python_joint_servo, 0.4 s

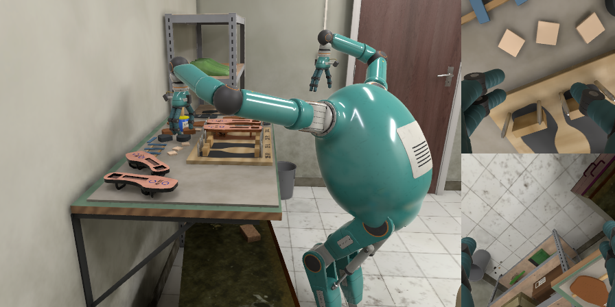R joints 148 95 -80 116 126 -109 -31, 372 -279 192, 0 0 -100, 0 100 0, 126, tips 0 -75 146, 12 74 147, -12 74 147. L joints 111 101 -67 83 -76 105 -63, 480 496 107, 0 -2 -100, 26 -97 2, 67, tips 0 43 145, 12 -42 147, -12 -42 146. Torso joints 372. Base. Camera -618 1293 466, 69 -65 -33, -69 -72 -1
right.servo_j([2.578, 1.662, -1.404, 2.033, 2.200, -1.899, -0.546])
right.gripper.move(0.126)
right.move_thumb(0.000, -0.075, 0.146)
right.move_index(0.012, 0.074, 0.147)
right.move_middle(-0.012, 0.074, 0.147)
left.servo_j([1.944, 1.765, -1.176, 1.455, -1.319, 1.831, -1.108])
left.gripper.move(0.067)
left.move_thumb(0.000, 0.043, 0.145)
left.move_index(0.012, -0.042, 0.147)
left.move_middle(-0.012, -0.042, 0.146)
torso.move(0.372)
base.move(0.000, 0.000, 0.000)

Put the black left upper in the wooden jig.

left.servo_j([1.849, 1.892, -1.188, 1.335, -1.328, 1.791, -1.489])
left.move_thumb(0.000, 0.042, 0.145)
left.move_middle(-0.012, -0.041, 0.146)
